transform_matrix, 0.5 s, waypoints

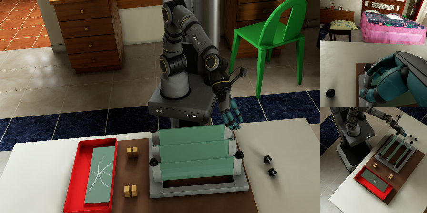R 438 355 176, 13 59 -80, 99 -16 4, 29, tips 12 19 105, 20 60 106, 6 60 106. Base. Camera 1309 467 937, -72 -32 -61, -34 94 -9
matrix: 0.100 0.987 0.127 0.438 0.794 -0.156 0.587 0.355 0.599 0.042 -0.800 0.176; gripper: 0.029; thumb: 0.012 0.019 0.105; index: 0.020 0.060 0.106; middle: 0.006 0.060 0.106
base: 0.000 0.000 0.000

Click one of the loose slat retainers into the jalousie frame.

matrix: 0.322 0.889 0.325 0.407 0.722 -0.453 0.523 0.430 0.613 0.066 -0.788 0.097; thumb: 0.013 0.018 0.105
